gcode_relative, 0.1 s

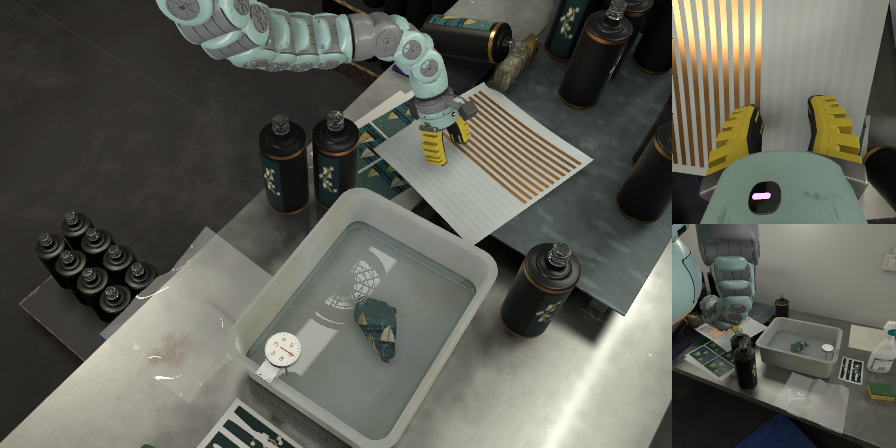R 255 433 99, 34 31 -89, 66 -75 0, 50. Camera 1008 114 1023, -55 8 -83, 13 99 0

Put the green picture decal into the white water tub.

G91 G1 X-0.4 Y0.2 Z-2.1 A0.0 B0.0 C0.0 S48.9
